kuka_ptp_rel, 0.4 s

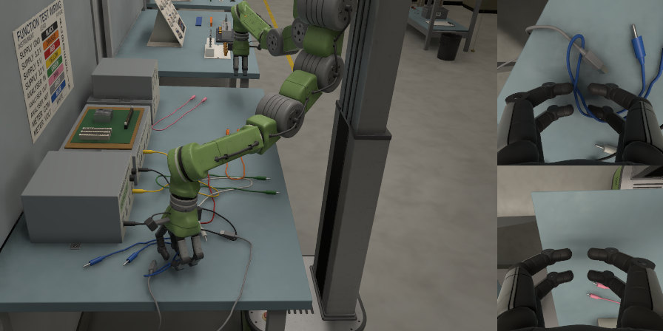R joints 64 -27 79 50 134 128 -20, 250 -544 94, 0 0 -100, -1 100 0, 20, tips 18 -18 131, 18 18 130, -18 18 130, -18 -18 130. L joints 45 1 48 44 149 101 -131, 436 543 14, 11 9 -99, 58 -82 -1, 19, tips 19 17 131, 18 -18 130, -18 -17 130, -18 18 131. Torso joints 803. Base. Camera 354 1445 781, -7 -87 -49, -100 5 5

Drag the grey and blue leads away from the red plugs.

R: GRIP(20.5)
L: PTP_REL {A1 0.03, A2 -1.85, A3 6.08, A4 1.43, A5 -3.77, A6 7.86, A7 -3.70}
L: GRIP(18.1)
